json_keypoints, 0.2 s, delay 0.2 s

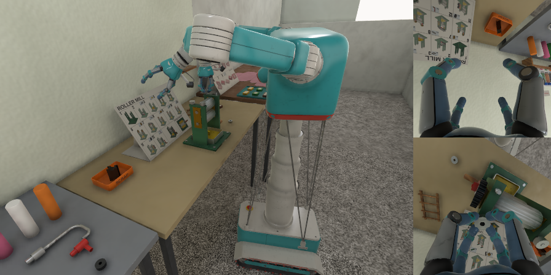R 430 -108 256, 1 0 -100, 56 83 0, 21, tips 0 -17 122, 17 0 121, 0 17 122, -17 0 122. L 546 237 381, 77 10 -63, -53 66 -54, 96, tips 0 55 123, 55 0 123, 0 -55 123, -55 0 123. Base. Camera 152 1015 619, 22 -84 -49, -97 -22 -6
{"right": {"points": [428.8, -107.1, 375.9, 418.3, -124.4, 255.9, 441.2, -90.9, 256.0], "thumb": [0.0, -16.6, 122.1], "index": [17.4, 0.0, 121.4], "middle": [0.0, 17.4, 121.6], "ring": [-16.6, 0.0, 121.8]}, "left": {"points": [453.3, 225.5, 457.2, 515.0, 275.4, 350.0, 576.2, 199.1, 412.9], "thumb": [0.0, 54.7, 123.3], "index": [55.1, 0.0, 123.0], "middle": [0.0, -55.0, 123.5], "ring": [-54.7, 0.0, 123.3]}, "base": [0.0, 0.0, 0.000]}

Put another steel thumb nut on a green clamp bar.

{"right": {"points": [428.8, -107.1, 368.6, 422.4, -118.2, 248.6, 436.9, -97.0, 248.6], "thumb": [0.0, -5.3, 116.1], "index": [1.9, 0.0, 112.8], "middle": [0.0, 0.7, 112.9], "ring": [0.0, 0.0, 112.3]}, "left": {"points": [453.2, 225.5, 457.2, 514.9, 275.5, 349.9, 576.3, 199.1, 413.0], "thumb": [0.0, 55.4, 123.3], "index": [55.4, 0.0, 123.1], "ring": [-55.8, 0.0, 123.1]}}
